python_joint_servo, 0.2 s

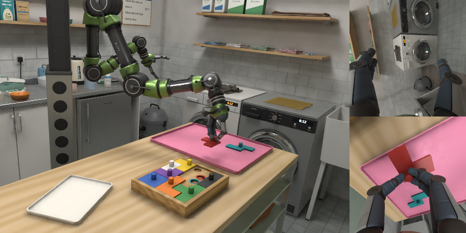R joints 35 19 86 -26 -77 -136, 502 -570 103, -1 4 -100, -19 98 4, 6, tips 0 -13 144, 12 9 146, -12 11 146. L joints 5 -8 138 -2 -106 5, 519 271 274, 88 16 -44, -44 -8 -90, 126, tips 0 75 145, 12 -74 147, -12 -74 147. Torso joints 740. Base. Camera -104 -1622 548, 35 89 -29, 94 -34 7
right.servo_j([0.615, 0.333, 1.493, -0.450, -1.339, -2.381])
right.gripper.move(0.006)
right.move_thumb(0.000, -0.013, 0.144)
right.move_index(0.012, 0.009, 0.146)
right.move_middle(-0.012, 0.011, 0.146)
left.servo_j([0.080, -0.144, 2.410, -0.039, -1.852, 0.080])
left.gripper.move(0.126)
left.move_thumb(0.000, 0.075, 0.145)
left.move_index(0.012, -0.074, 0.147)
left.move_middle(-0.012, -0.074, 0.147)
torso.move(0.740)
base.move(0.000, 0.000, 0.000)

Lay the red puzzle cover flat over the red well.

right.servo_j([0.806, 0.368, 1.442, -0.358, -1.261, -2.546])
right.gripper.move(0.000)
right.move_thumb(0.000, 0.005, 0.135)
right.move_index(0.012, -0.006, 0.139)
right.move_middle(-0.012, -0.006, 0.138)
left.servo_j([0.079, -0.143, 2.410, -0.040, -1.852, 0.081])
